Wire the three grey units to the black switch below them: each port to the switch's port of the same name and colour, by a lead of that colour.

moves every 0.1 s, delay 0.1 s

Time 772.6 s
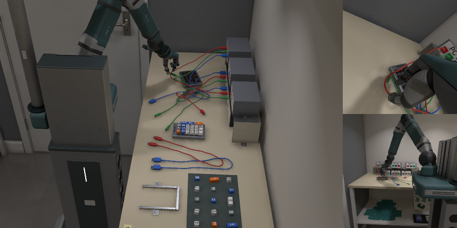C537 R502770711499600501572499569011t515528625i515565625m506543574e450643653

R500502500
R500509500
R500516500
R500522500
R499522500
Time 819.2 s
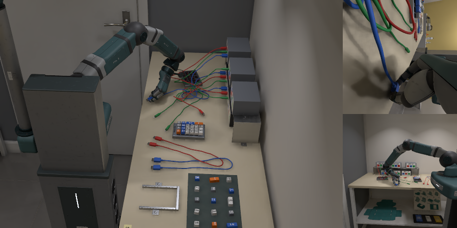C537 R479785672439579499500499400007t514531624i515563625m507544565e465685647

R497500499498514479500
R497500500498514481500
R498501500499508489500
R500502501500501499500
R502503501501493509500
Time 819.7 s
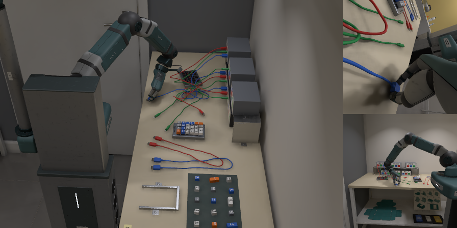C537 R478785672460591505484498401007t513531624i515563625m507544565e461677646

R503504501502488517500
R504504501502486521500
R503504501501487521500
R502504501500489520500
R502504501500492518500
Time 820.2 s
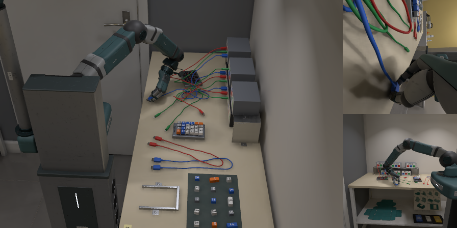C537 R479785672435576497503499400007t514531624i515563625m507544565e465687648

R502503501500494514500
R501503500500496510500
R501502500500498506500
hold
hold
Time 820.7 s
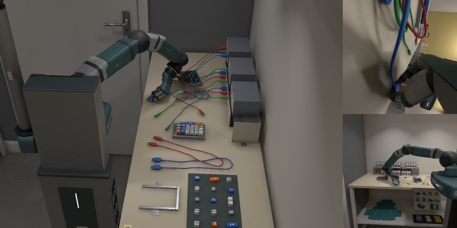C537 R479786672422562491512500401007t514531624i515563625m507544565e468698649

R500501500500500500500
hold
Rt500508498i501492498m500501500
R500500500500501497500t501513496i502487496
R499500500501503493500t501514496i502486496m500501499
R499499499501504489500t501514496
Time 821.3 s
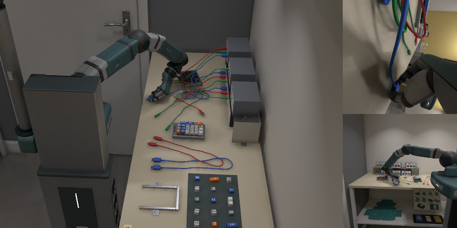C537 R479786672424564491511499401007t514532624i515563625m507544565e468698649

R498499499501505487500i502485495m500501499
R499500500501504490500
hold
R501502501500498504500
R502503501499495510500
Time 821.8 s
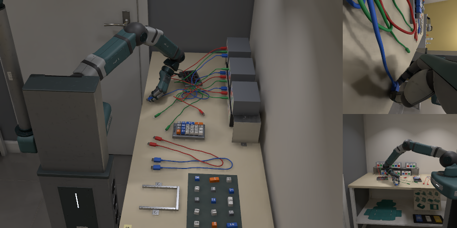C537 R479785672433574496505499400007t514532624i515563625m507545563e466689648

R502503501499495512500
R502502500500496509500
R501502500500498505500
hold
hold
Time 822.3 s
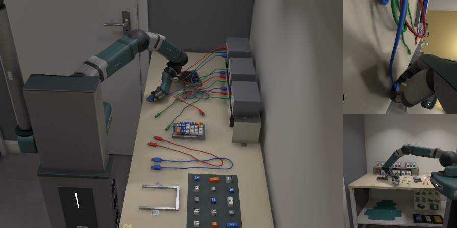C537 R479786673424564491511499401007t514532624i515563625m507545563e467697649

hold
R500500507501500497500
R500499515501500493500
R500498522501501490500
R501498525501502489500
R502498525501502489500t501511497i502488497m500500499
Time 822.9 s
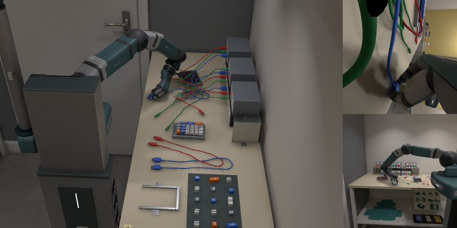C537 R479785679430571492510499401007t514532624i515563625m507545563e464698652

R502499524501503489500t500507498i501492498
R502500521501503490500t500505498i501493498
R503501517501503492500t500506499i501492498m500500501
R503501510t501508498i502490497
Rt501509498i502488497
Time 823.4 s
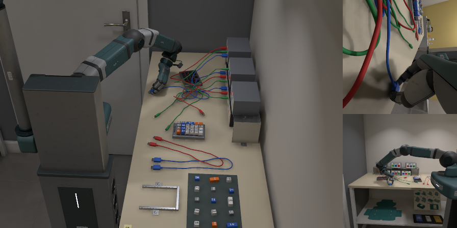C537 R480785689442582496506498400008t514532624i515564626m507545563e462700654

R501502500501500500500t501511497i502487496
Rt501512497i502486496m500500499
Rt501513496i502485495
Rt501510497i502488496
Rt500503499i500496499m500500501
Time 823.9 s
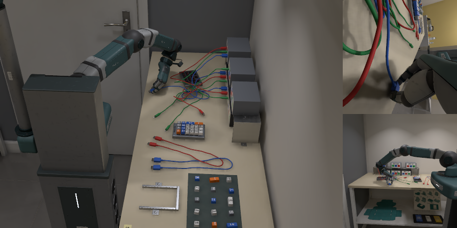C537 R481785690443582496505499400006t514533624i515563626m507545563e461701654

Rt500498500i500501500m500500501
Rt500497500i500503500
Rt500496500i500505500
hold
Rt500497500i500505500
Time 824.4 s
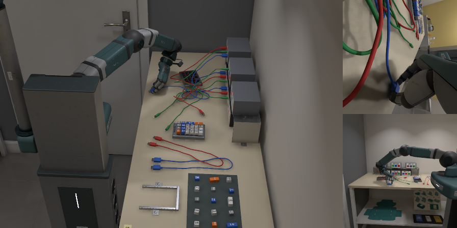C537 R481785690443582496505499400011t514529624i515565625m507545563e461701654

hold
R500501499t501498500i500504501
Ri500504501
hold
hold
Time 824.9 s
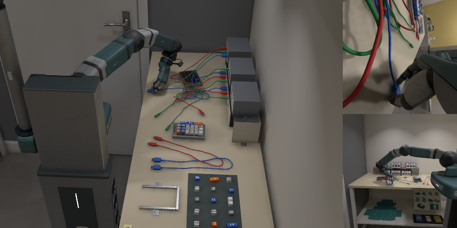C537 R481785691444582496505499400016t514526624i515569625m507545563e461700654

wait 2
R494501498500499500500
R489501498500498500500
R490501498
Ri501501501
hold
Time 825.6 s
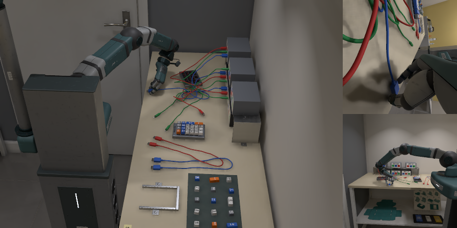C537 R478785690444583495507499400017t514526624i515571626m507545563e460698655

Rt502502500i501497500m499498511
Rt501504500i500492499
hold
R500502500t500504500
Rt501504500i501494500
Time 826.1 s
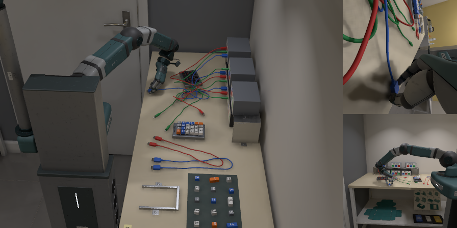C537 R478785690444583495507499400010t514529624i515565625m506543574e460698655

hold
Rt501504500i501494500
Rt501502500i501496499
Rt501505498i501492497m500500498
R500502498500500501500t501507498i502491497m500500497
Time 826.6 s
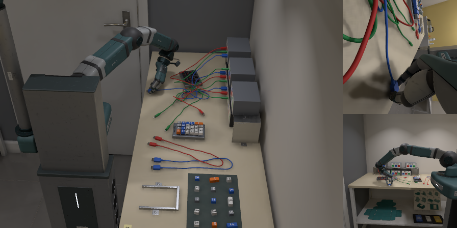C537 R478785690444583495507499400007t515531625i515563626m506543574e460698655

R501503490500499504500t501508498i501490497m500500497
R502503480500498508500i501492498m500500497
R503503471499498512500m500500497
R503504468498497515500
R502504473498497516500m500500497
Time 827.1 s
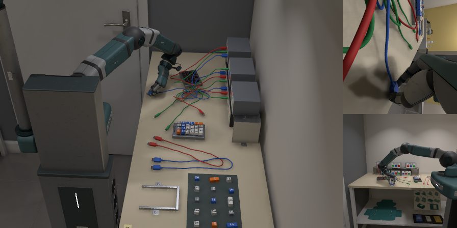C537 R478785680432573492510499401007t514530625i516560625m506544569e464697652

R502504481499497515500
R501503489499498510500m500500497
hold
Rt502510498i501495499m500500497
hold
